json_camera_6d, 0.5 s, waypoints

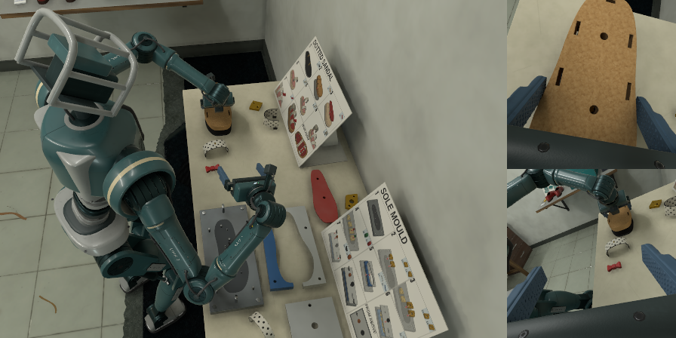R -38 2 1206, -39 -53 75, 91 -8 41, 110. L -147 -257 1686, -13 3 99, 98 -11 13, 99. Base. Camera 1251, 2 -60 -80
{"right": {"position": [-0.038, 0.002, 1.206], "rotation": [0.157, -0.844, -0.513, 0.909, -0.080, 0.409], "gripper": 0.110}, "left": {"position": [-0.147, -0.257, 1.686], "rotation": [-0.116, -0.993, 0.013, 0.985, -0.114, 0.132], "gripper": 0.099}, "base": [0.000, 0.000, 0.000]}

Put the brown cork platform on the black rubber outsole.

{"right": {"position": [-0.038, 0.002, 1.206], "rotation": [0.157, -0.844, -0.513, 0.909, -0.080, 0.409], "gripper": 0.110}, "left": {"position": [-0.148, -0.250, 1.696], "rotation": [-0.118, -0.993, 0.015, 0.985, -0.115, 0.130], "gripper": 0.092}, "base": [0.000, 0.000, 0.000]}
